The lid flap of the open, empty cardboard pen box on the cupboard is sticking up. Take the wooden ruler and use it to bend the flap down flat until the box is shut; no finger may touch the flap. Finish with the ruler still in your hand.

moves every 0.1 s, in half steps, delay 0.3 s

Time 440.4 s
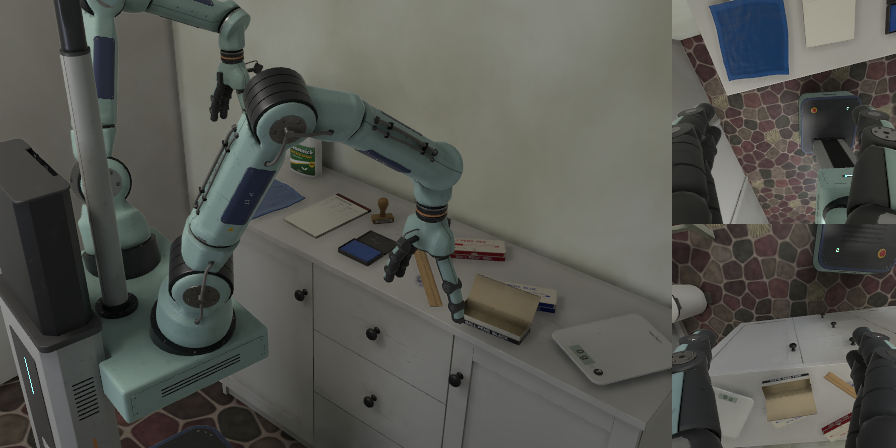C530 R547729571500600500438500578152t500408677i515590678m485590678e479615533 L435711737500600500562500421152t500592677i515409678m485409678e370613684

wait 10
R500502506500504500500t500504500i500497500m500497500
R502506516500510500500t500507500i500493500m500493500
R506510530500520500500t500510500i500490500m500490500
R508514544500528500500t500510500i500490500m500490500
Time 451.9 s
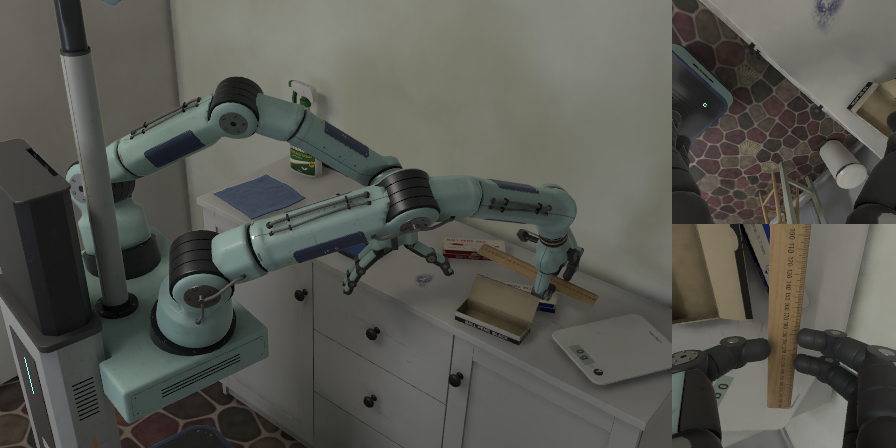C530 R631757620526590536559456567025t500474659i515522661m485522660e534671559 L541765627515599502599485507152t500619657i515381661m485381661e452651620

R520500488502494496500 L520526480500494496500e508536484
R508498496 L508512494
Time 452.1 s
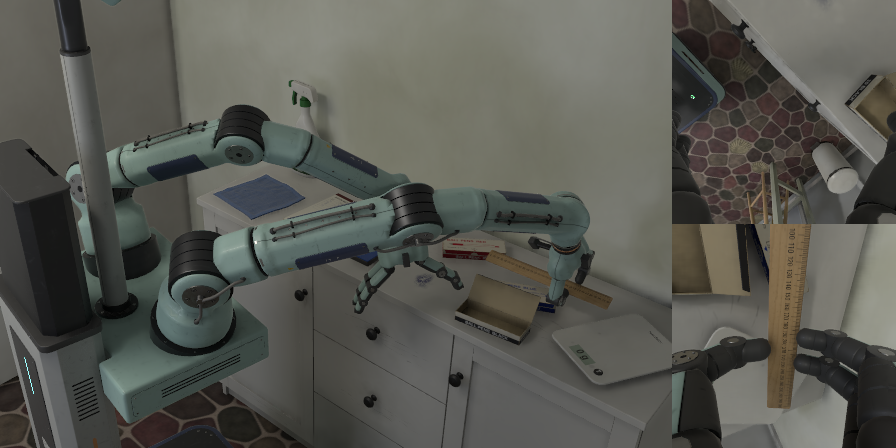C530 R636757616527588539554453570025t500474659i515522661m485522660e536677558 L546772621515599503598484513152t500619657i515381661m485381661e455662611

hold
hold
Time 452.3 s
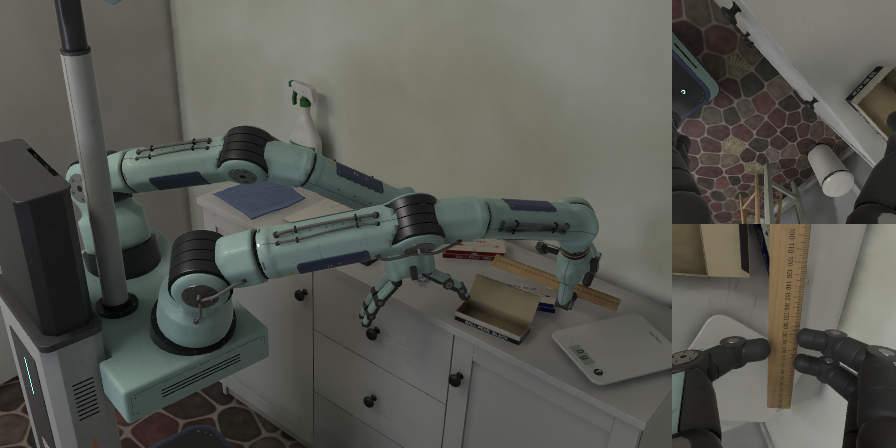C530 R640757614527587541550451571025t500474659i515522661m485522660e537682557 L550776617516599504597483516152t500619657i515381661m485381661e457671606

L500498500
hold
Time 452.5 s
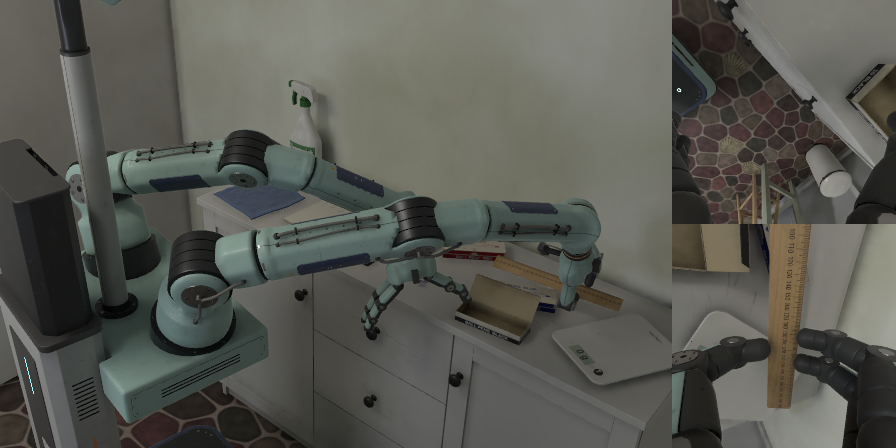C530 R640757614527587541550450571025t500474659i515522661m485522660e538684558 L550777617517598503597483517152t500619657i515381661m485381661e457673605

hold
hold
R500508500 L504510502
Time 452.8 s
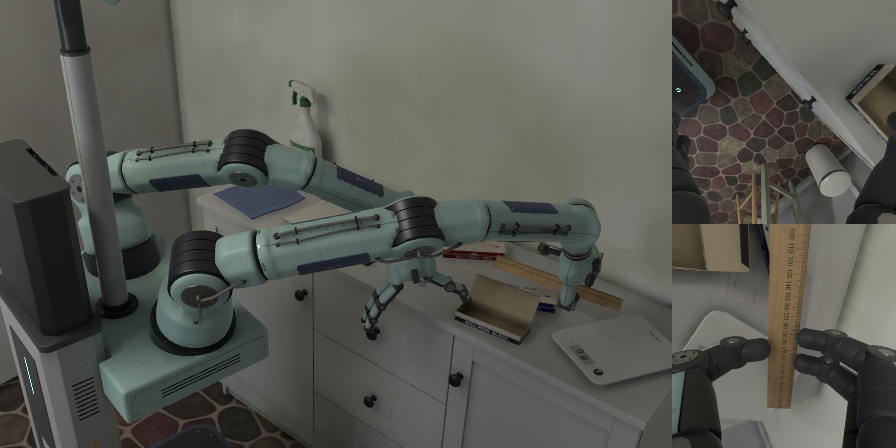C530 R640757614527587541550450571025t500474659i515522661m485522660e537683558 L550777617517598503597482517152t500619657i515381661m485381661e457673605

R502518502 L512524504
R502528502502500498500 L518544504
R502530502 L520554504
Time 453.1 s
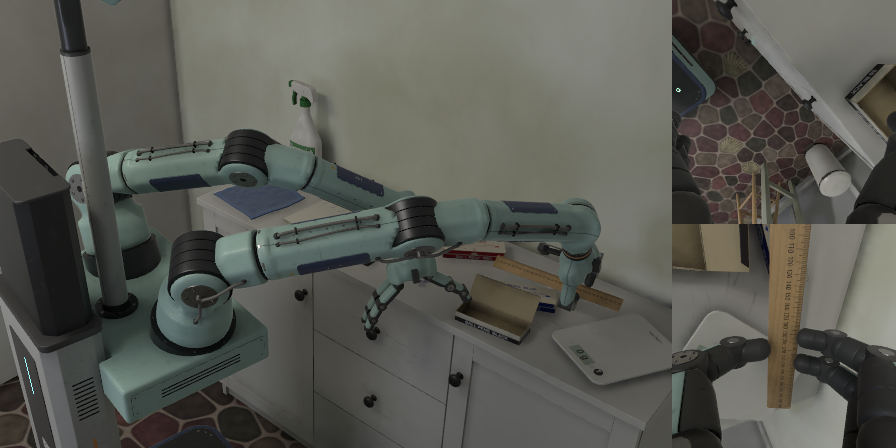C530 R640757614528587541550450571025t500474659i515522661m485522660e538684558 L550777617517598503597482517152t500619657i515381661m485381661e458673606

R498530496498502500500 L514550502
R494526490494502502500 L506540500
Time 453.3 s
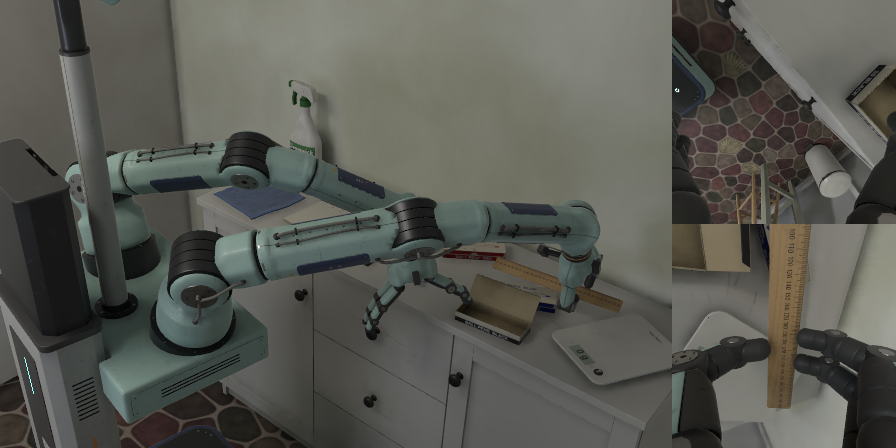C530 R640760614528587541550450571025t500474659i515522661m485522660e538685558 L552781617517598503597483517152t500619657i515381661m485381661e460678607

R488512480492500506500 L502526502
R484498474488500508500 L500514502
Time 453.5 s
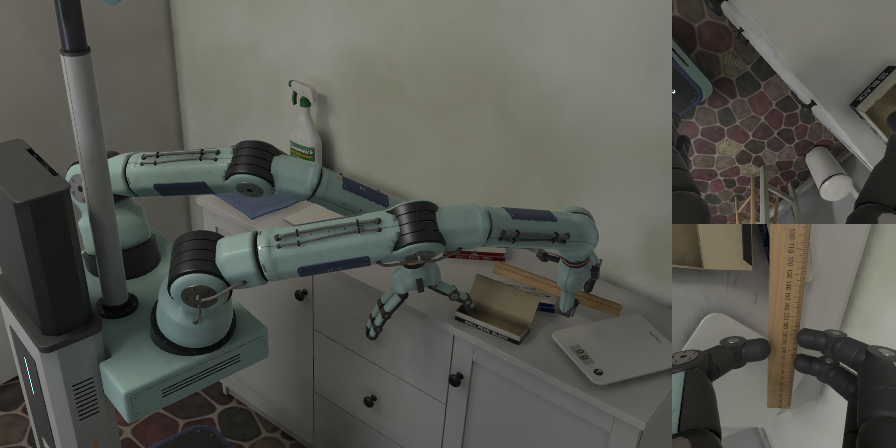C530 R641762614528586542549449571025t500474659i515522661m485522660e538686557 L554786617517599503597483517152t500619657i515381661m485381661e461681608

R482492472486500508500 L500506500
R478492474486500510500
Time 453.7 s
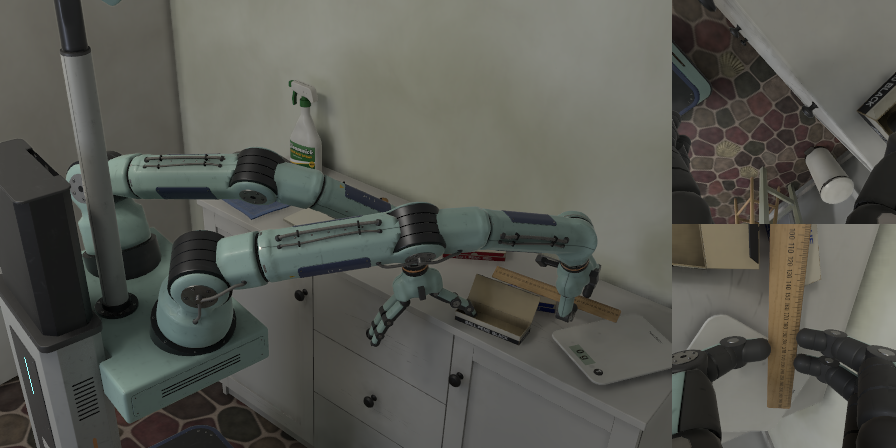C530 R640766613528587540550451571025t500474659i515522661m485522660e538686557 L555790617517599503597483517152t500619657i515381661m485381661e462684608

R480490472488500510500
R482490472488500510500
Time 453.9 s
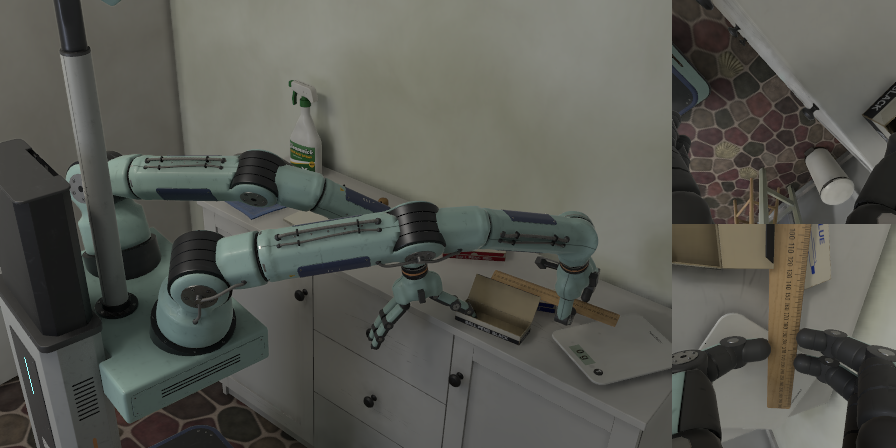C530 R638765610525590535552457574025t500474659i515522661m485522660e538684558 L555792618518598503597482517152t500620656i515381661m485381661e462685608

R480492470486500510500 Lt500498501
R480494474486500508500
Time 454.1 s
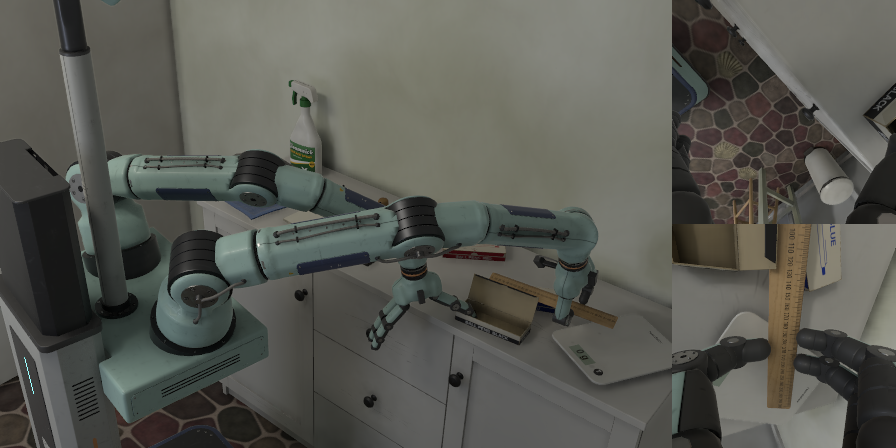C530 R636765607522592532553461575025t500474659i515522661m485522660e538684558 L555792618518598503597482517152t500620656i515381661m485381661e462685608

R482496476488500508500
R484498480490500508500 L498500500
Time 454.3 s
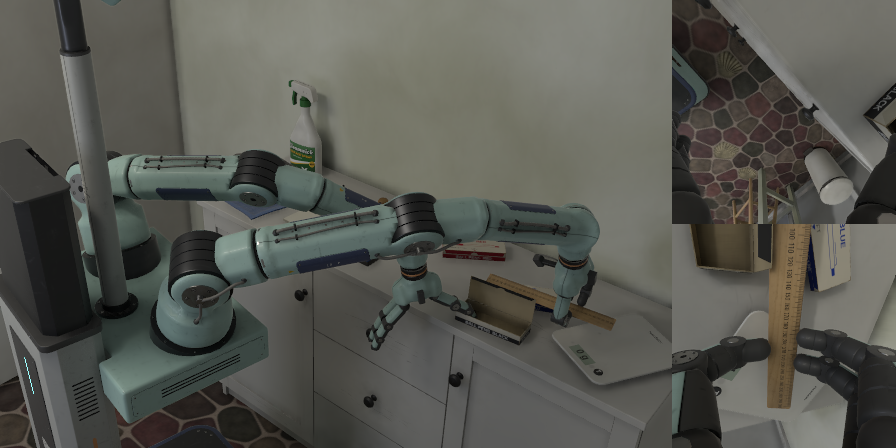C530 R634764604519594528554466577025t500474659i515522661m485522660e537682559 L555792618518598503597482517152t500620656i515381661m485381661e462685608

R488502484492500506500 L496494500t500498502
R490504488494498504500 L492482498
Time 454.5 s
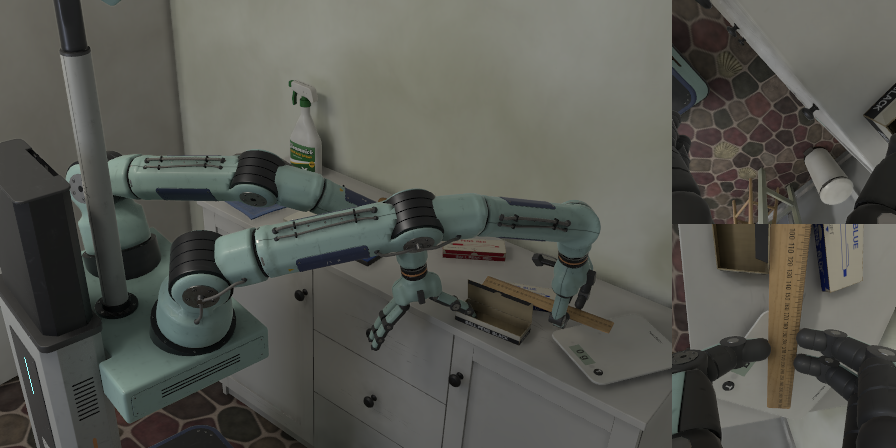C530 R632763601517596523555471578025t500474659i515522661m485522660e537681559 L555792618518598503597482517152t500620656i515381661m485381661e462685608

R492502488494500504500 L478460494t500498502
R492504488494500504500 L460440490t500499500e470436468
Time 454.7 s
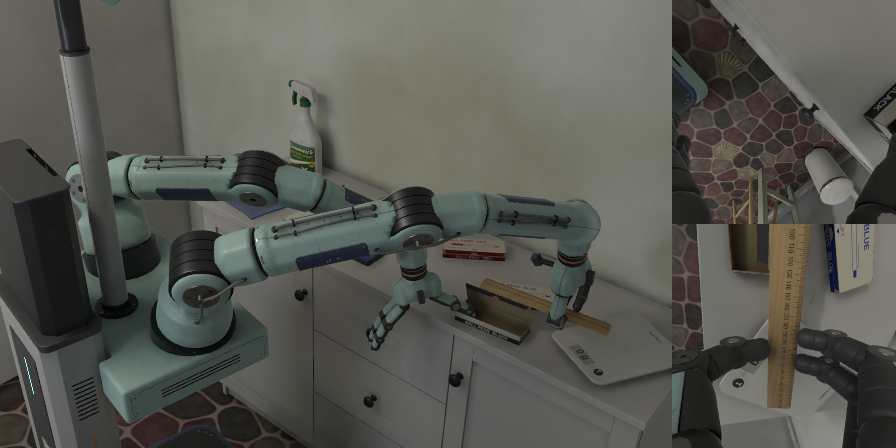C530 R630763599514597520556476579025t500474659i515522661m485522660e537680560 L555792618518598503597482517152t500620655i515381661m485381661e462685608

R490504488494500502500 L440432488500500502500t500501499e458424456
R490506486492500502500 L428436490500500506500e454424462
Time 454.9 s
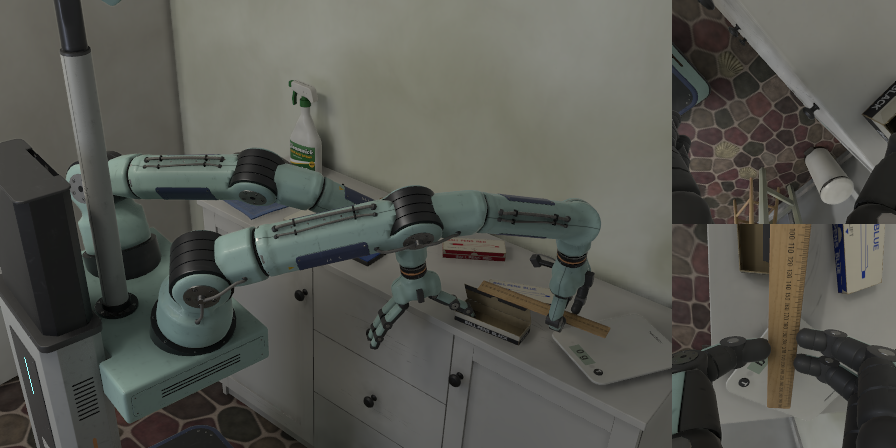C530 R629764597512598518556478580025t500474659i515522661m485522660e537680560 L554790617518598503597482517152t500618657i515381661m485381661e462683608

R486512482488500502500 L430438500498500510500e460430482
R484522480486500502500 L436438510498500514500
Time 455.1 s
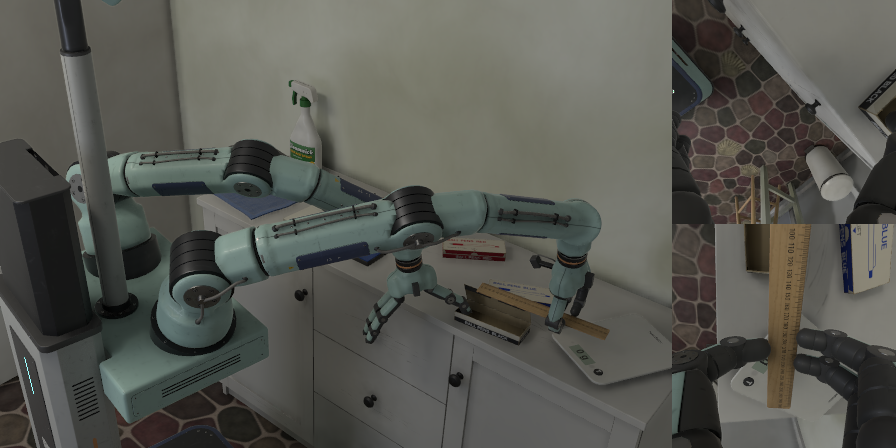C530 R628764596511598516557481580025t500474659i515522661m485522661e537680560 L550784616518598503597482517152t500618657i515381661m485381661e458676605

R484530480486500502500 L444440514498500516500
R486536482488500502500 L454446514498500514500
